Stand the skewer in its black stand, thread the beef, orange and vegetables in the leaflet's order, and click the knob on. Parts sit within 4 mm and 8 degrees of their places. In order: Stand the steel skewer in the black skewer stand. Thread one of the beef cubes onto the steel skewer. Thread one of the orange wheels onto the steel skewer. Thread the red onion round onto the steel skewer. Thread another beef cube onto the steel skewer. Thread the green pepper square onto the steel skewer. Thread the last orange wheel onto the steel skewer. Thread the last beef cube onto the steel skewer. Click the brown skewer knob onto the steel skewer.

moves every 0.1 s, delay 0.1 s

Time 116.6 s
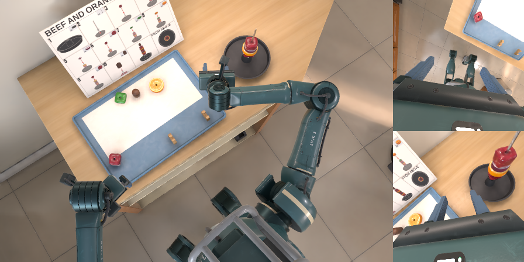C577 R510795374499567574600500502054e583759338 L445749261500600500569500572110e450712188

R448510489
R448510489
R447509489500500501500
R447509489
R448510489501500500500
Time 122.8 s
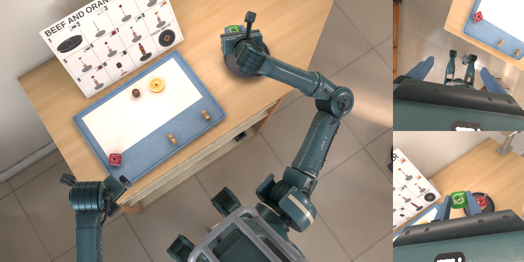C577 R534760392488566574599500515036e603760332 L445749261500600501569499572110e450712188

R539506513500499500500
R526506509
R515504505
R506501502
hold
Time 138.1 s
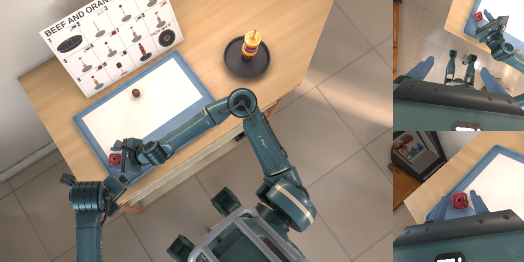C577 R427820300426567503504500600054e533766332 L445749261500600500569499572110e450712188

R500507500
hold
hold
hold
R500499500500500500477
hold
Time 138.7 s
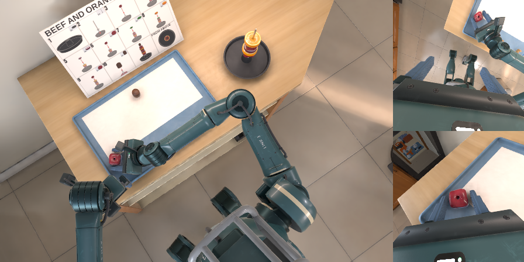C577 R427822300426567503504500600054e533767332 L445749261500600501569499572110e450712188

hold
hold
hold
hold
R500498500
R501487501500501500500
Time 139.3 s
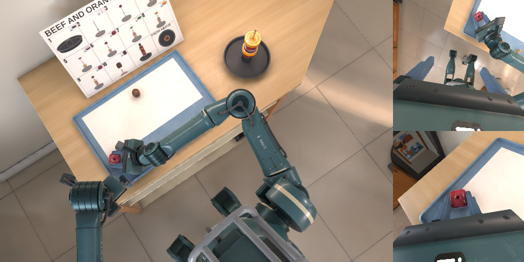C577 R427822300426567503504500600034e533766332 L445749261500600500569499572110e450712188

R503473503500502500500
R510464509500504500500
R519462516500507500500e522476504
R528466525500511500500e531478507
R535472531500513500500e536484508
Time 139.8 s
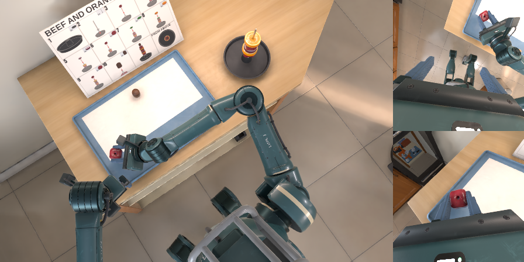C577 R433807305426566509512500599034e542757334 L445749261500600500569499572110e450712188

R538476534500514500500e539489508
R539477534500515500500e538489505
R539477533500515499500e537490503
R539477534500515499500e537493502
R539477534500515500500e537495501
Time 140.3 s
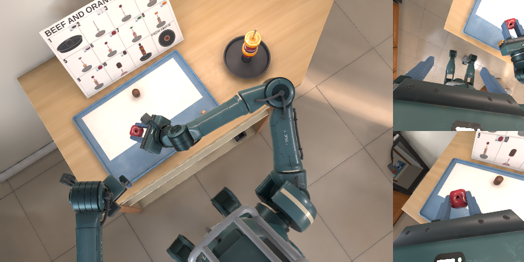C577 R454794322431567528537500593034e563752337 L445749261500600501569499572110e450712188

R539477534500515500500e536496499
R539477534500515500500e535498498
R539477535500515500500e533500497
R540477534500515500500e531501496
R540477534500515499500e529502495
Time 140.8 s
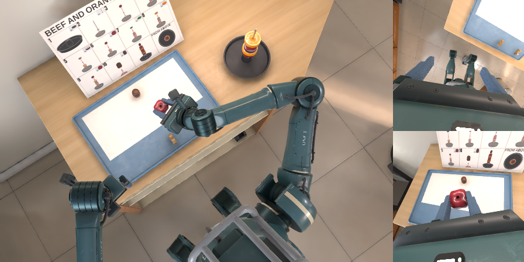C577 R474781340440566545560501580034e582751336 L445749261500600500569499572110e450712188

R540478534500515499500e527503495
R540479534500515500500e525505495
R541479534501515500500e523505495
R541480535501516500500e520505495
R541481535500516500500e518505495
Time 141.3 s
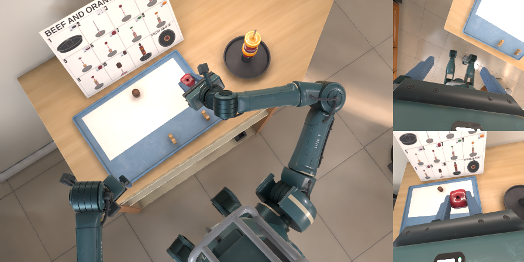C577 R496770357454566559579500561034e595754333 L445749261500600500569499572110e450712188

R542482535500516500500e516506495
R543483534500516499500e515505495
R543485534501516499500
R543488535501516500500
R544491535500516500500
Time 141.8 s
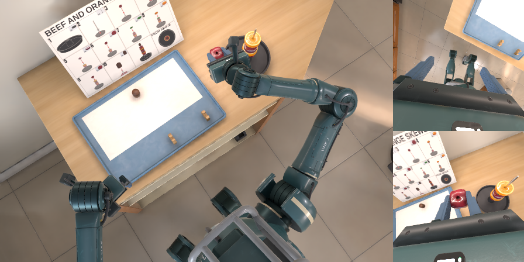C577 R519761376473566570593500536034e602757331 L445749261500600501569499572110e450712188

R545494535500516500500
R544497534501516500500
R540503531501515499500
R534506526500512499500
R523506518500508500500
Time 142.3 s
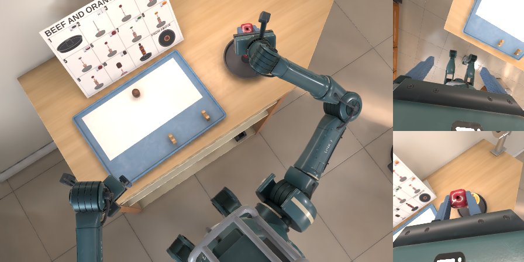C577 R541760393493566575600500509034e607762330 L445749261500600501569499572110e450712188

R513503510500505500500
R505501504
hold
hold
R500506500e503500498
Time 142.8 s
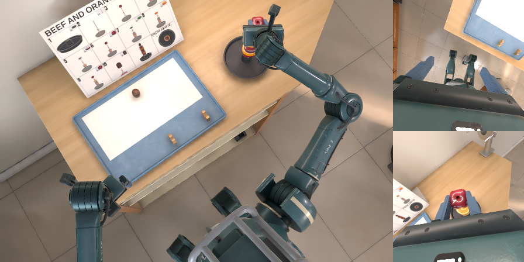C577 R546761397498566575600500502034e607763330 L445749261500600500569499572110e450712188

R499512500
R500514500
R500514500
R500517500
R500521500499500500500
